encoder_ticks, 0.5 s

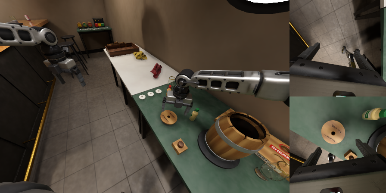R joints 90 25 -107 87 -89 73 66, 473 -94 125, -1 0 -100, -6 -100 0, 110. L joints -48 123 31 78 117 -75 7, 470 451 253, 0 0 -100, 0 -100 0, 110. Torso joints 470. Base. Camera 122 13 547, 72 12 -69, 16 -99 0
3069,2328,834,3039,1034,2883,2794,110,1507,3453,2403,2940,3374,1195,2124,110,470,0,0,2048

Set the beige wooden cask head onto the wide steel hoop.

3013,2261,826,2923,1015,2847,2756,110,1506,3453,2403,2939,3375,1195,2124,110,470,0,0,2048
